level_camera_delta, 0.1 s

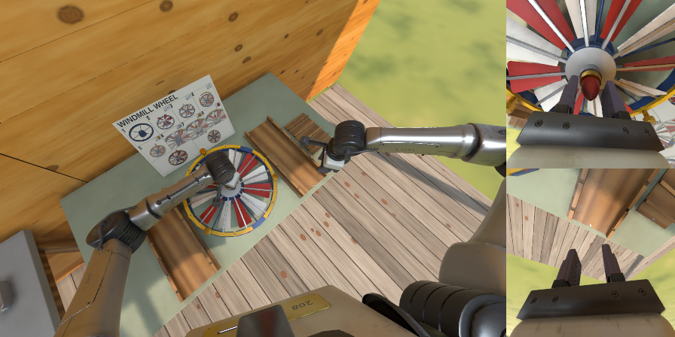R 253 578 242, 0 100 0, 24 0 97, 37. L -100 676 203, 0 100 1, -93 0 38, 40. Base. Head -15 69. Camera 802, 0 93 36, 100 0 0

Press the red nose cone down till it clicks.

R500500500 L500498500500500500500 B500500500
